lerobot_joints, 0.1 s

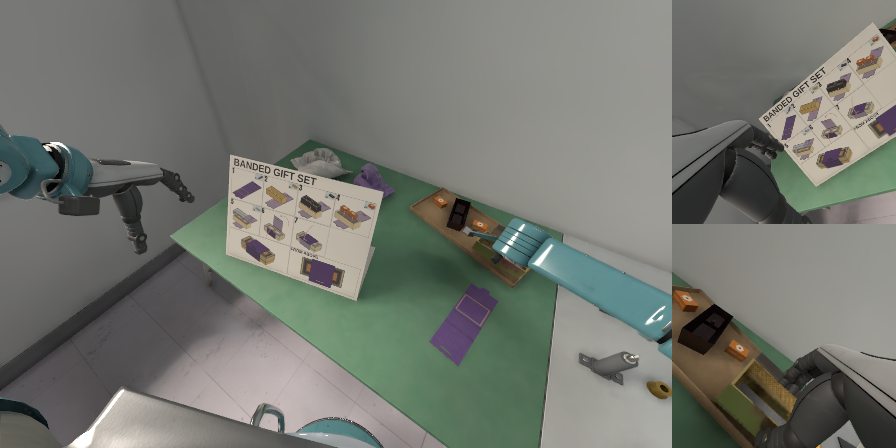R joints 61 40 -76 85 14 -75 92, 601 -314 75, 17 -12 -98, 79 -57 21, 52, tips 15 12 125, 21 79 126, 4 79 126. L joints 1 64 30 143 66 -96 36, 355 362 289, 0 0 -100, -100 0 0, 96, tips 15 12 123, 21 -106 124, 4 -106 125. Torso joints 347. Base. Camera 132 17 601, 65 15 -74, 22 -98 0
{"right_j1.pos": 60.6, "right_j2.pos": 39.8, "right_j3.pos": -75.6, "right_j4.pos": 84.9, "right_j5.pos": 13.9, "right_j6.pos": -75.2, "right_j7.pos": 92.1, "right_grip.pos": 54, "right_thumb_x.pos": 15.2, "right_thumb_y.pos": 11.9, "right_thumb_z.pos": 124.6, "right_index_x.pos": 21.1, "right_index_y.pos": 78.7, "right_index_z.pos": 125.5, "right_middle_x.pos": 4.2, "right_middle_y.pos": 79.0, "right_middle_z.pos": 125.5, "left_j1.pos": 0.7, "left_j2.pos": 63.6, "left_j3.pos": 29.6, "left_j4.pos": 142.6, "left_j5.pos": 66.3, "left_j6.pos": -96.4, "left_j7.pos": 35.5, "left_grip.pos": 100, "left_thumb_x.pos": 15.1, "left_thumb_y.pos": 12.0, "left_thumb_z.pos": 123.1, "left_index_x.pos": 21.2, "left_index_y.pos": -105.7, "left_index_z.pos": 124.2, "left_middle_x.pos": 4.1, "left_middle_y.pos": -106.2, "left_middle_z.pos": 125.3, "t1.pos": 346.7, "forward.pos": 0.0, "left.pos": 0.0, "turn_left.pos": 0.0}

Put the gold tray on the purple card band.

{"right_j1.pos": 58.2, "right_j2.pos": 43.5, "right_j3.pos": -78.1, "right_j4.pos": 98.2, "right_j5.pos": 11.9, "right_j6.pos": -82.8, "right_j7.pos": 97.2, "right_grip.pos": 52, "right_thumb_x.pos": 15.2, "right_thumb_y.pos": 13.2, "right_thumb_z.pos": 124.5, "right_index_x.pos": 21.0, "right_index_y.pos": 78.7, "right_index_z.pos": 125.5, "right_middle_x.pos": 4.2, "right_middle_y.pos": 79.1, "right_middle_z.pos": 125.0, "left_j1.pos": 0.6, "left_j2.pos": 63.5, "left_j3.pos": 29.7, "left_j4.pos": 142.6, "left_j5.pos": 66.2, "left_j6.pos": -96.4, "left_j7.pos": 35.5, "left_grip.pos": 100, "left_thumb_x.pos": 15.1, "left_thumb_y.pos": 12.0, "left_thumb_z.pos": 123.1, "left_index_x.pos": 21.2, "left_index_y.pos": -105.7, "left_index_z.pos": 124.2, "left_middle_x.pos": 4.1, "left_middle_y.pos": -106.2, "left_middle_z.pos": 125.3, "t1.pos": 347.1, "forward.pos": 0.0, "left.pos": 0.0, "turn_left.pos": 0.0}
